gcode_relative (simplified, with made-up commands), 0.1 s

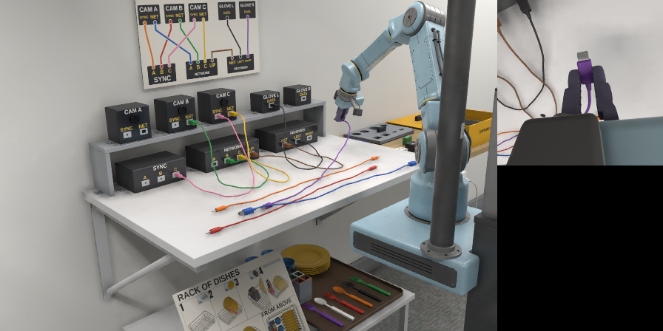R 606 -238 986, 41 -5 -91, -12 -99 0, 15. Base. Camera -603 1186 1401, 74 -60 -30, -64 -77 -4

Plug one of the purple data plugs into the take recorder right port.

G91 G1 X17.6 Y2.5 Z-16.7 A0.0 B0.0 C1.7 S0.0
